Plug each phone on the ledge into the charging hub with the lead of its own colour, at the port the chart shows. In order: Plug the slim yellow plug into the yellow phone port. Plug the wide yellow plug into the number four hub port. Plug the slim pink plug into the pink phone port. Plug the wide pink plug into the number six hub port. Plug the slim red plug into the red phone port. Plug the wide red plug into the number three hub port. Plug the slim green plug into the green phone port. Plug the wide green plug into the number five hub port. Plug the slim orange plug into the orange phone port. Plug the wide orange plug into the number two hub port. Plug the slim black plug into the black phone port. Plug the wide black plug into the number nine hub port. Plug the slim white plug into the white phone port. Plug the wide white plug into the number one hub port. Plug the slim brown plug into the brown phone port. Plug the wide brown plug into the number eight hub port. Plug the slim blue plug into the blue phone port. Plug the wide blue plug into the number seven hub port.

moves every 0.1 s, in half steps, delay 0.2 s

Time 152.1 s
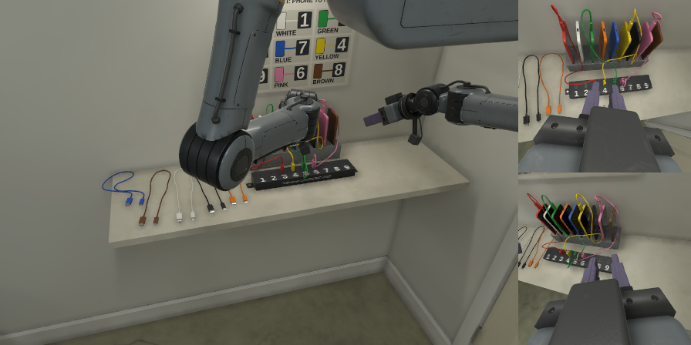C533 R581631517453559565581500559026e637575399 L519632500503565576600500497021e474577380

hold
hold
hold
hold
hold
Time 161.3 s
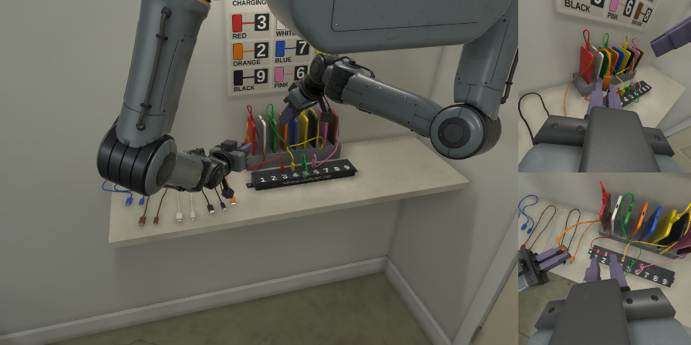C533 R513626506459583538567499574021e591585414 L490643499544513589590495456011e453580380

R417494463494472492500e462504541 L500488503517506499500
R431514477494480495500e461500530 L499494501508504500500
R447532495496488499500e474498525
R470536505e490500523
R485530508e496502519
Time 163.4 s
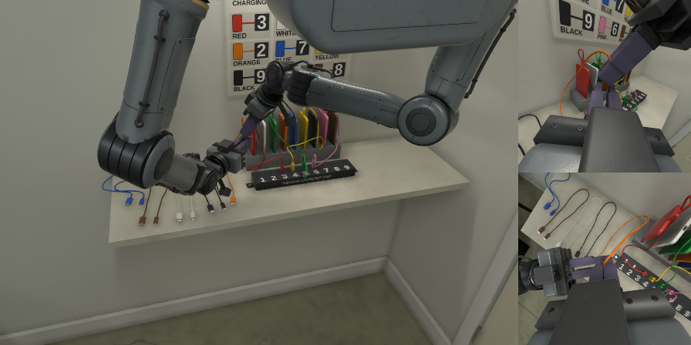C533 R489634500456587524549500587006e582586428 L490640500549500587587500451011e452581385

hold
hold
hold
hold
L501500499500500500514
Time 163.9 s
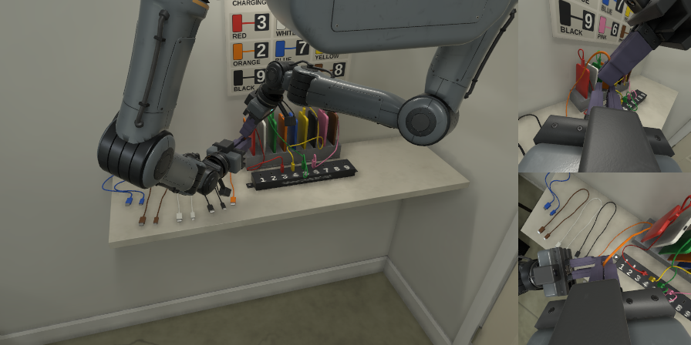C533 R489634500456587524549501587006e582586428 L490640500549500587587500451011e452581384

L501500499500500500511
hold
hold
hold
hold
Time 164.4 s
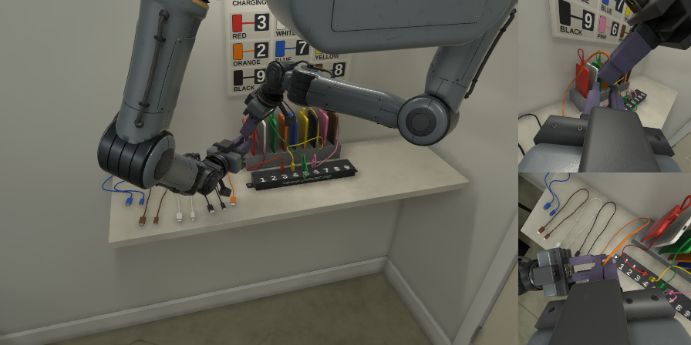C533 R489634500457587524549500587006e582586428 L490640500549500587587500451022e452581384

L495500493
L486500476
R504500501501502501500 L479506467494498500500
R514498508501508501500 L478516468480494504500
R532494519501516501500 L481524477470490505500
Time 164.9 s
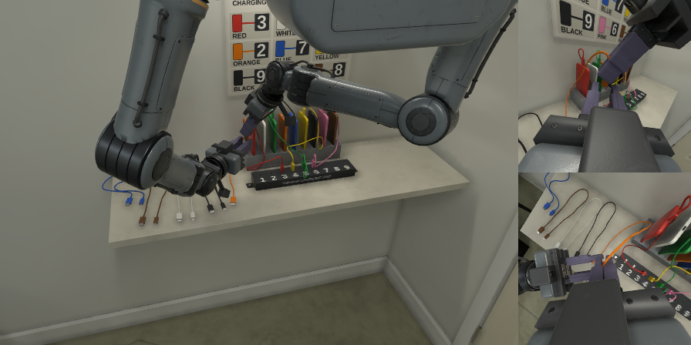C533 R489634500456587524549500587006e582586428 L488640496549501587587500451022e450580381

R549490529504526504500 L487528488466490507500
R564488534504534504500 L493528499463490507500
R568486539504536504500 L494528503463490507500
R565486541504536504500 L493528505465488508500
R564490543506536503500 L494528503465488508500
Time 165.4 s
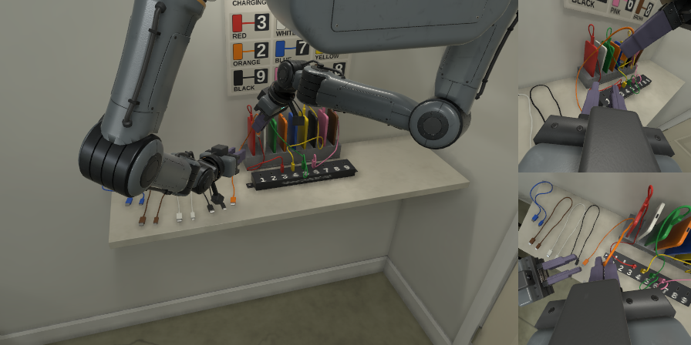C533 R501632507460585536567500574006e590587426 L485647492540529587591492460022e450577373

R558492549504536501500 L496528502463490507500
R549494562501536501500 L496528502463490507500
R534498578499534501500 L494528503464490510500
R516504591496530499500 L496528502464490510500
R501508593493526496500 L494526500463490507500
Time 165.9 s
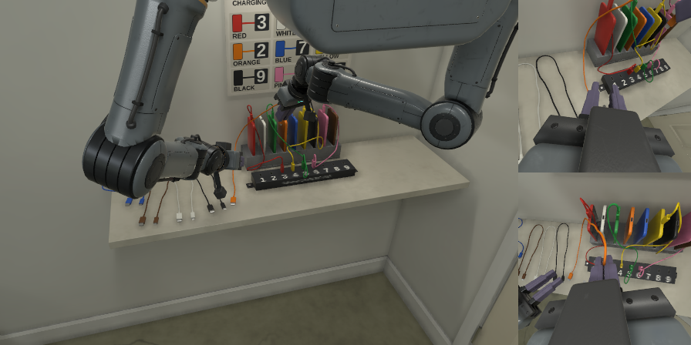C533 R517629521473582550588500547006e591587432 L483655493528560575596488474022e452578375

R490508584493522496500 L494526500463490507500
R490508564493516496500 L496524499465490508500
R496506540494510497500 L497526497465490508500
R498502520 L496526496463488507503
R499500507 L496524496463488507500
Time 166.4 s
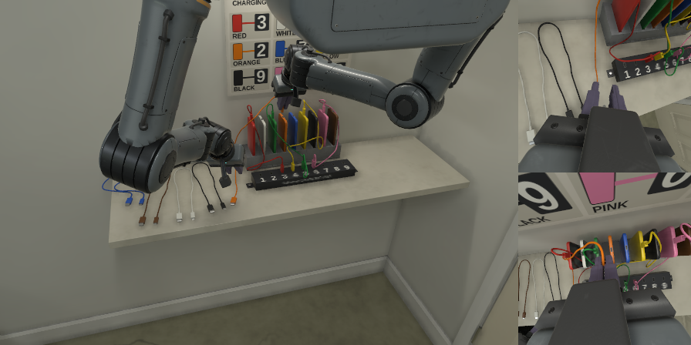C533 R517631543486586549596500528006e578584449 L482662493516583553599489487022e455582384

L497522497462490508500
L496522499462490508500
L496522499463490507503
L496522496465490508500
L497518497469490507500
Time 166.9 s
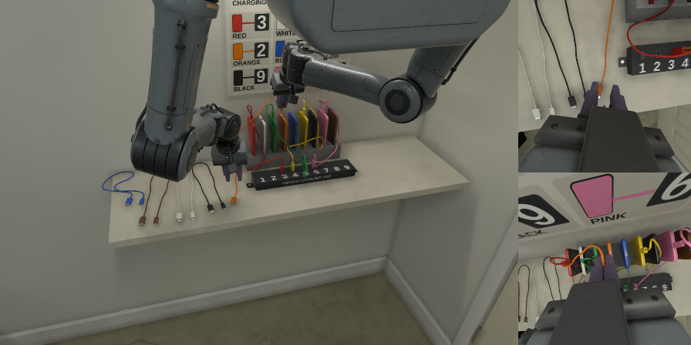C533 R516632544486586548596500527006e578584450 L480669492506597522600494501025e463586399

L497512497476494505500
L499506499486496503500
hold
hold
hold
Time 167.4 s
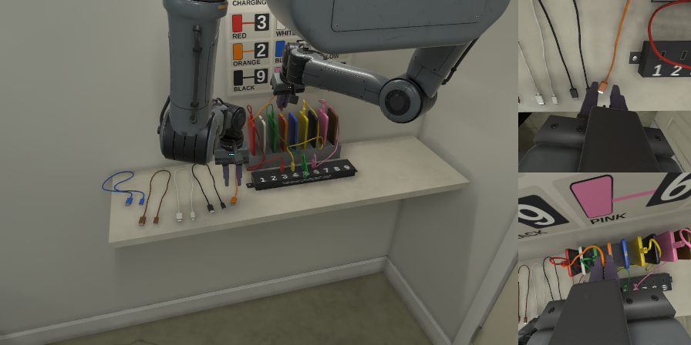C533 R516632544486586548596500528006e578584450 L480672491500600501600500508025e468586409

hold
hold
R503506503 L500504494500504500500
R506512503500502500500 L501508487500508500500
R510520504 L501516476499514499500
R512524505 L497520468499520499500
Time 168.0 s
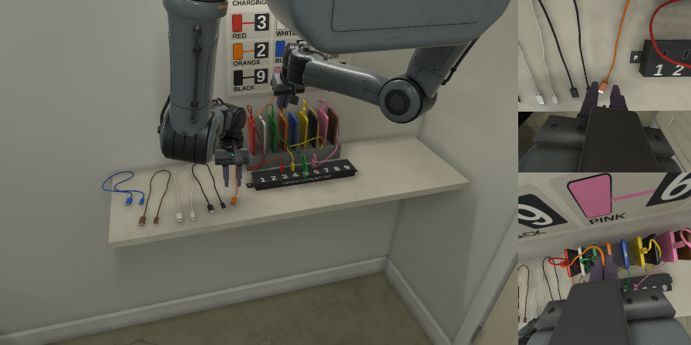C533 R517633545487586548596500527006e578584449 L480674489500600500600500504025e468586408

R509518511 L499526463499524501500
R502510513499500501500 L500528465499524501500
R498504514 L499530477500516500500
R498502511 L498528490
R499502507 L500524497500502500500
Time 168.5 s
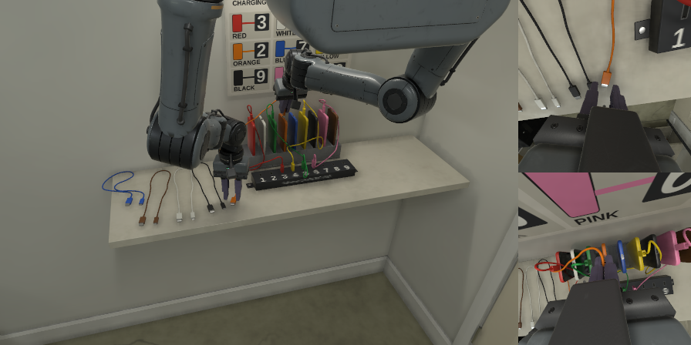C533 R518637548486587548596501527006e577583449 L479681481500600499599500486025e463586405

R500504503 L501518499500500500475
R500506500 L500508500
R501506499 L500508500
R501508499e512502505
R504510498e514502508
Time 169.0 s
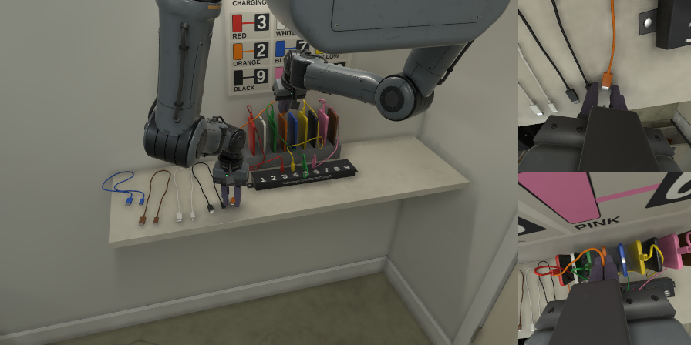C533 R518638548486587548596501527006e576583450 L479683481499600499599501486016e462585406

R506512500
R504514498
hold
hold
R506512497
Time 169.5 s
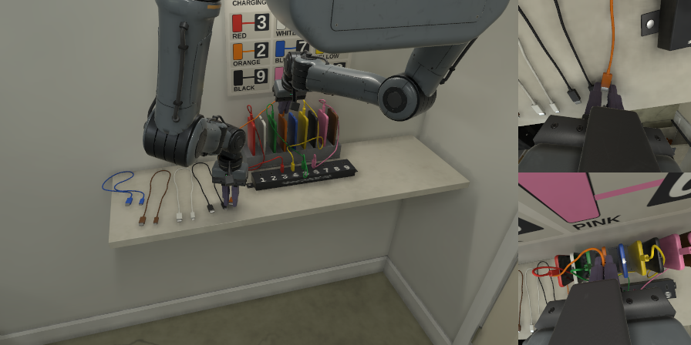C533 R518639549486586549596501527006e578583451 L479683481499600499599501486015e462585406

R504516496
R504518496
R504514496
R507514495
hold
R504508496
R503504497
hold
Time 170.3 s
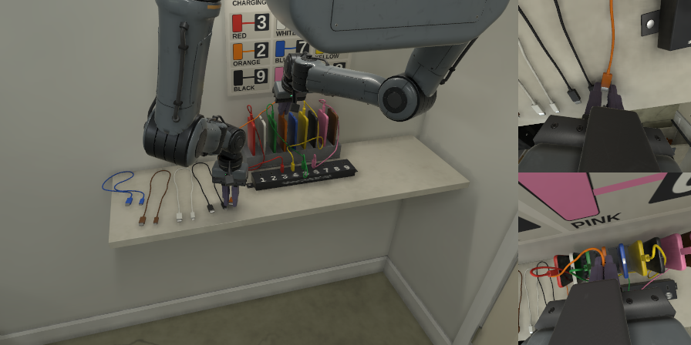C533 R518640549486586549596501527006e578583450 L479683481499600499599501486015e462585406

hold
R503504497499500499515
hold
hold
R504504498
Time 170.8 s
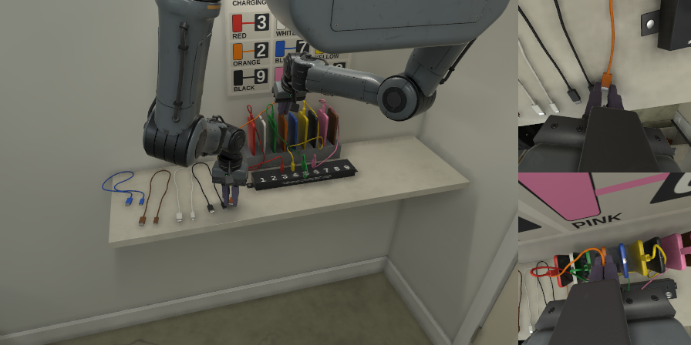C533 R518640549486586548596500527006e578583451 L479683481499600499599501486015e462585406

hold
hold
L507498498
L507480498
L501456501506502497500
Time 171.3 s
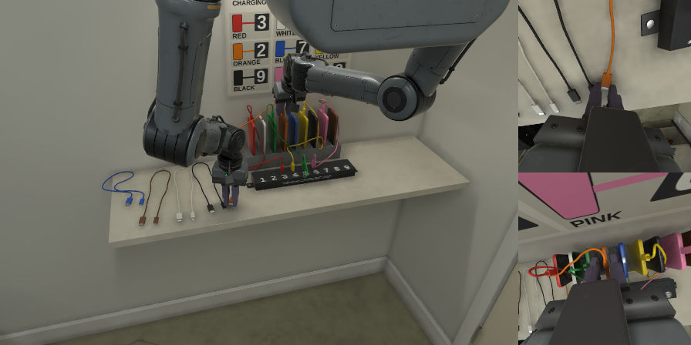C533 R518640548486587548596500527021e578583451 L479683481500600499599500486015e462585406

L496438507517504494500
L496442510528504490500
L496456513532506489500
L498466514535506489500
L498472517536506487500
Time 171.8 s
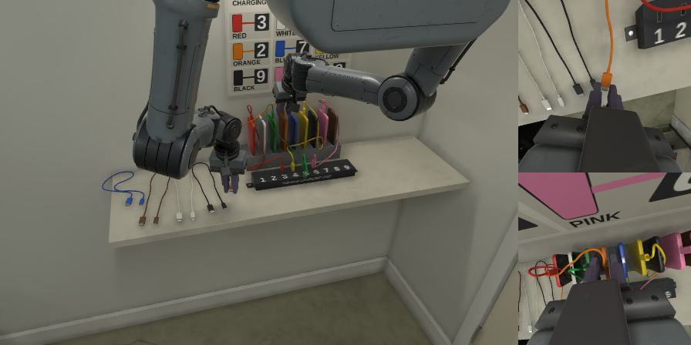C533 R518640548486587548596500527021e578583451 L479670483507598517598497482015e458584393

L499476513536508487500
R500500500 L498476514536506487500
Re510502504 L499480510528504490500
Re525504515
Re535504521 L500498503
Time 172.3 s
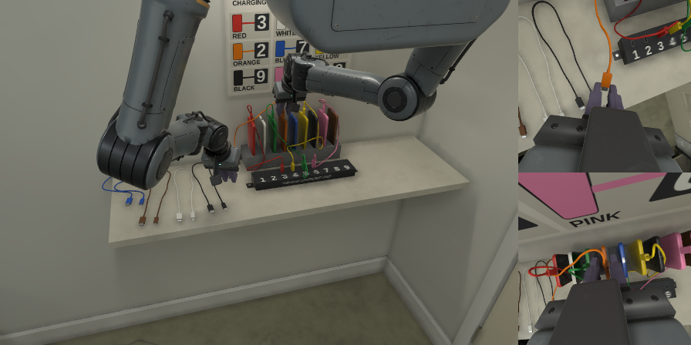C533 R518640548486587548596500527021e578583451 L479663487518587546597493475015e451580381

Re536502523 L500500503501500499500
R500494497e535500521 L500496503507502498500
R502482489e533502512 L500488506520504494500
R506470476501498501500 L499480510529506489500
R511464459501494501500 L498476511535506489500
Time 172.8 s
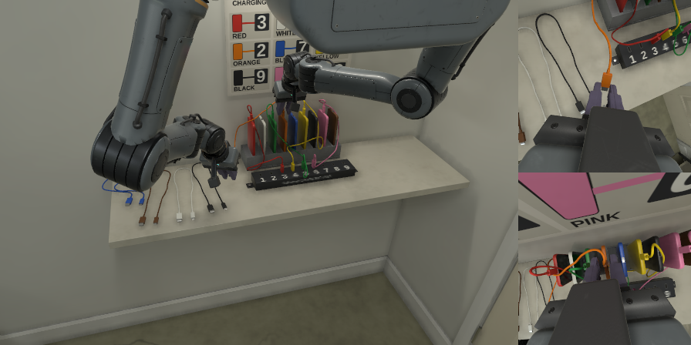C533 R519638548487587548596500527021e588584457 L479661488522582553596492472015e450579379

R518464440504490501500 L498474511536506487500
R523472423509484503500 L499474510536506487500
R519482409510476504500 L496474510536506487500
R502484404507472504500 L497474509536506487500
R478484409504468501500 L496472510535506489500
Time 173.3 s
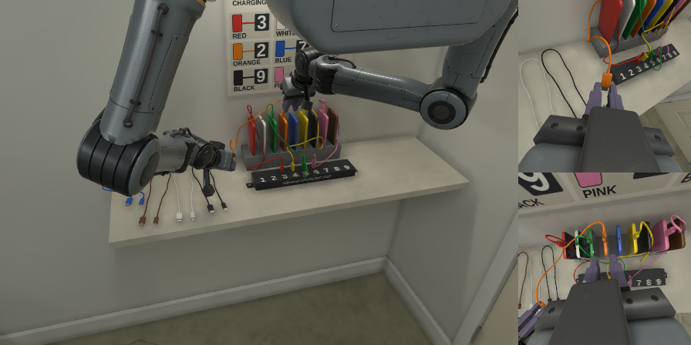C533 R523629529478583551592500539021e605587446 L478654491534557575593492464015e449577374

R448486424501468499500 L496472510535506489500
R425488436500466497500 L496472510536506487500
R413488444497466497500 L496472510536506487500
R412492445496468496500 L497472509534508487500
R409490448496468496500 L497472509534508487500
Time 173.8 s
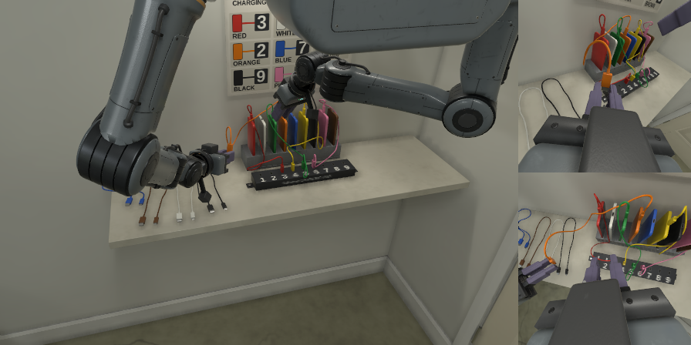C533 R506625507463584541574499567021e606587442 L477646494544522587589496456015e449577375

R409490448494466497500 L496474507532506489500
R410492450494466497500 L500480503524504492500
R419502458496472496500 L499488501515502495500
R436520478497482497500 L499494501
R453534495499490499500
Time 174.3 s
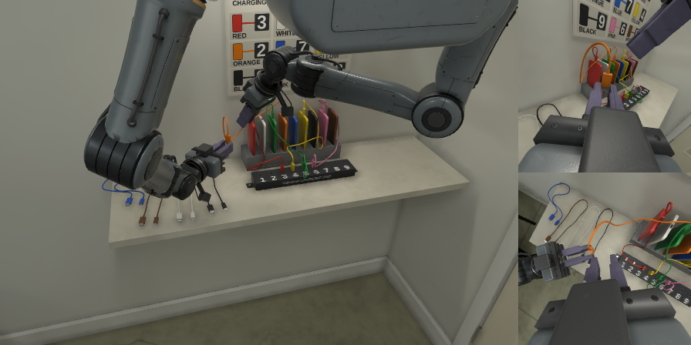C533 R484624495457586527553500585021e589587442 L477641495549500587587499451015e448579382

R472536504
R483530506
R490524507
R493516505
hold
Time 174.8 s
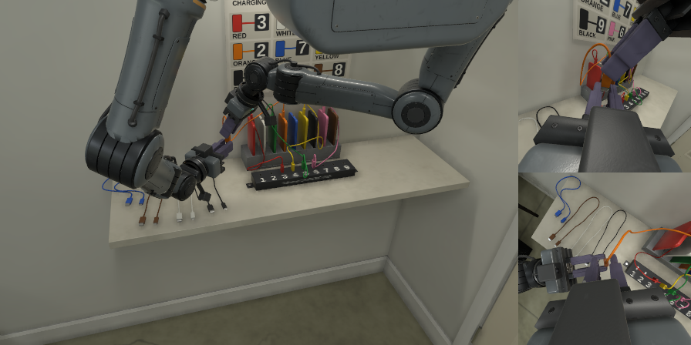C533 R476633496457587525549500587021e581586442 L477640495549499587587499451015e448579382

hold
R500500500500500500479
hold
hold
hold
hold
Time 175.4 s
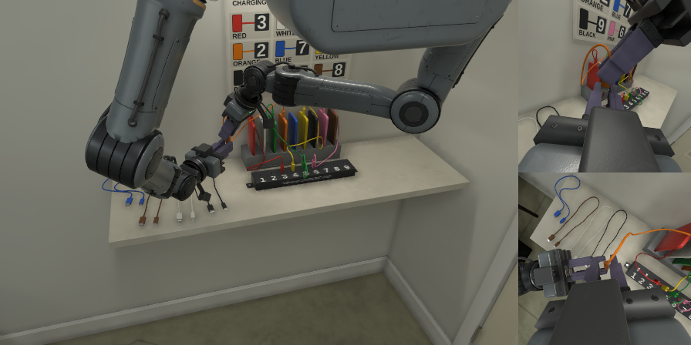C533 R476634496457587525549500587020e581585442 L477640495549499587587499451015e448579382

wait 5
L501500501
hold
hold
R501496499499500501533 L500500503
R501492499
R503490497
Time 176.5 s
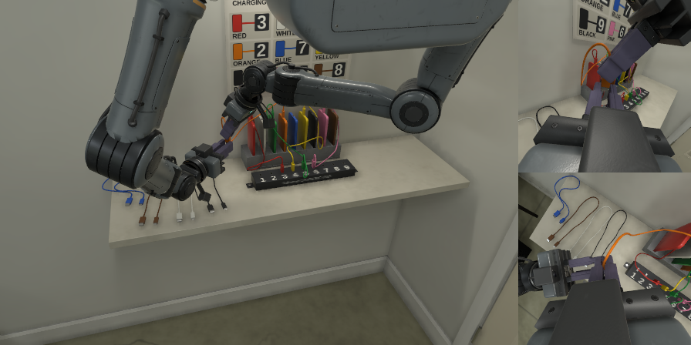C533 R476634496457587525549500587007e581586442 L477640495549499587587499451015e448579382

R503490494 L499504501
hold
R503494497
R504494498
R506490497
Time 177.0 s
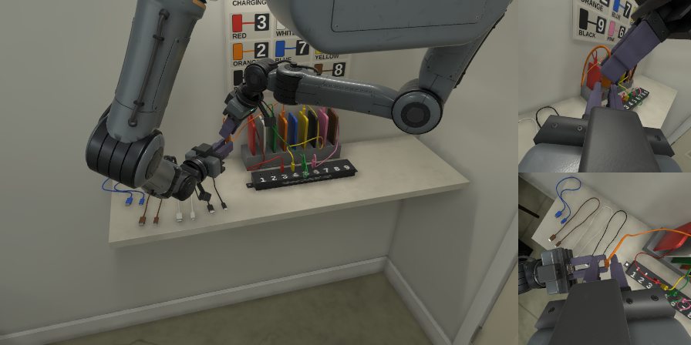C533 R476632495456586525549500587037e582586442 L477640495549499587587499451015e448579382

R504492498
hold
R496506502
R492514503
R493516505
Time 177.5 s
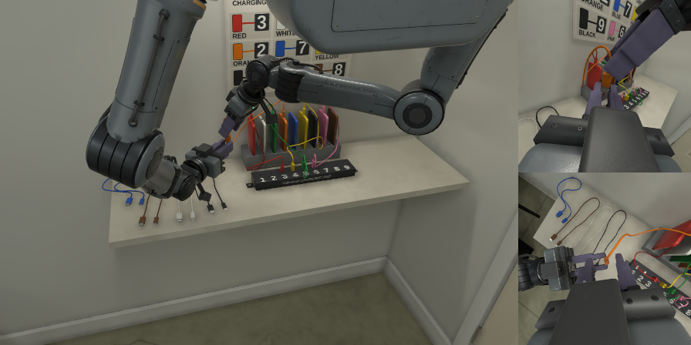C533 R477630495456587524549501587040e582586442 L477640495549499587587499451015e448579382

R494514503
R496508502
hold
hold
R501500501500500500460
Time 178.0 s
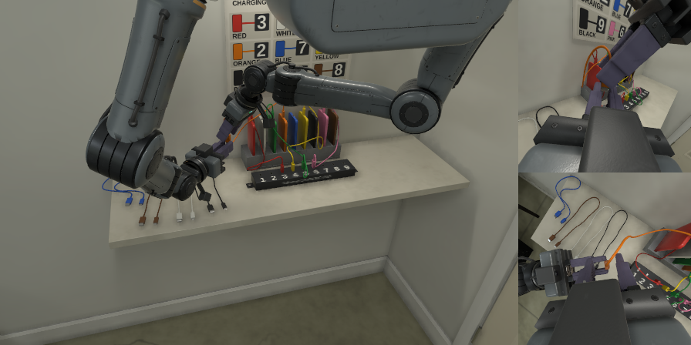C533 R475634496456586524549501587040e581585442 L477640495549499587587499451015e448579382

hold
hold
R500500500
hold
hold
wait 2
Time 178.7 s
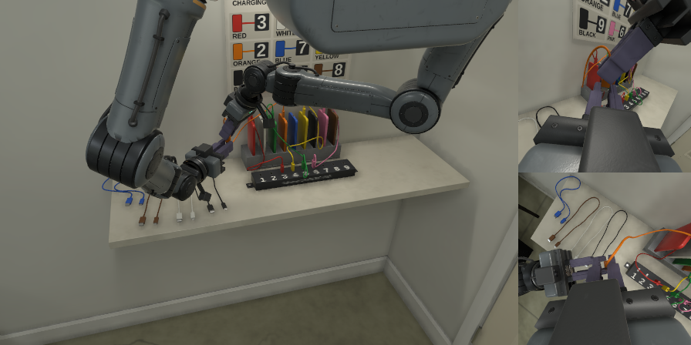C533 R476634496456587524549500587008e581585442 L477641495549499587587499451015e448579382

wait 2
R501496499500500500533
R503494497
R503492497
R503490494
R503492497
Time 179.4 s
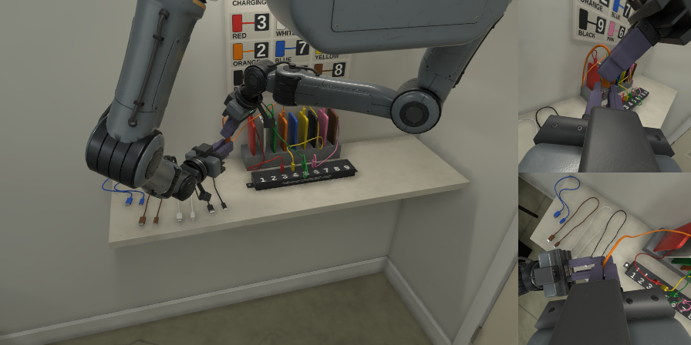C533 R476633496456587525550500587008e581586442 L477640495549498587587499451015e448579382

hold
R503494500
R506490497
R506492497
hold
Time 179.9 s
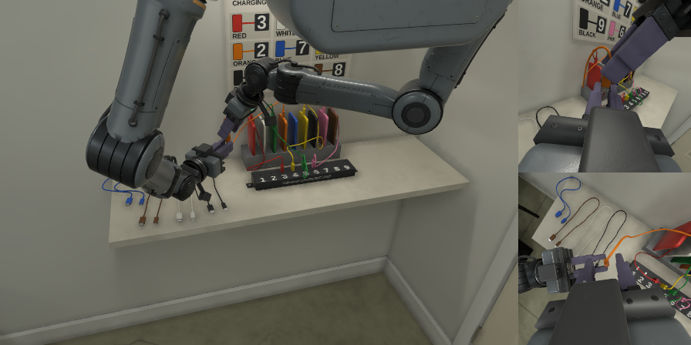C533 R477631495456586525549500587040e582586442 L477640495549499587587499451015e448579382

R496506502
R492516503
R490516505
R493512505
R497506503
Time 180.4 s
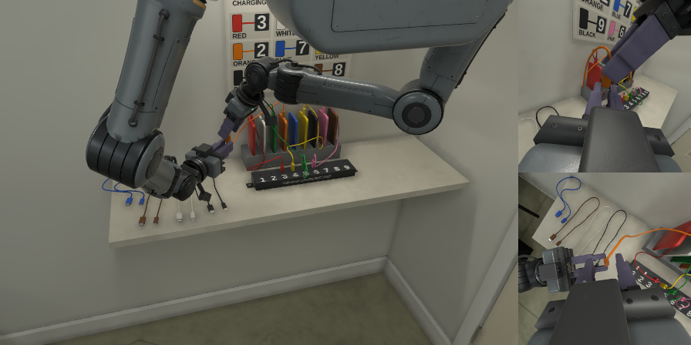C533 R476632495456587525549500587040e581586442 L477640495549499587587499451015e448579382

hold
hold
R500500500500498500460
hold
R500500500500500500500
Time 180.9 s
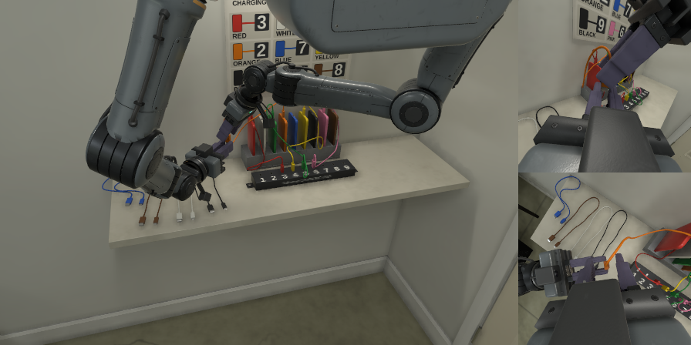C533 R476633496456587524549500587040e581586442 L477640495549499587587499451015e448579382

hold
hold
hold
hold
hold
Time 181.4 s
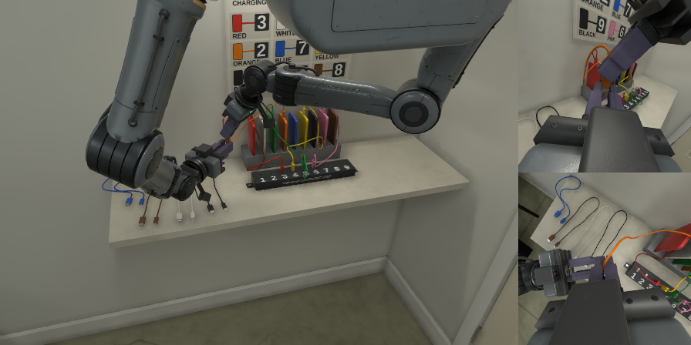C533 R476633496456587524549500587007e581586442 L477641495549499587587499451015e448579382

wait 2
R501498499500500500533
R503494497
R503492497
R503490497
R503492497
hold
